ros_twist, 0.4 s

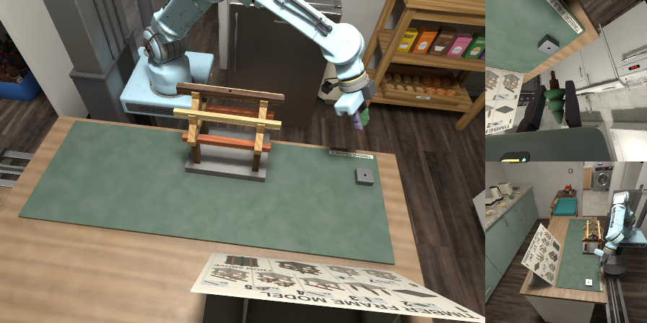R 663 -310 169, 50 -29 -82, 51 86 1, 30. Camera 396 -907 727, -3 60 -80, 99 11 4

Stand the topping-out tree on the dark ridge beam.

twist: {linear: {x: -0.191, y: 0.029, z: 0.123}, angular: {x: 0.00, y: 0.00, z: 0.00}}
gripper: {position: 0.025}
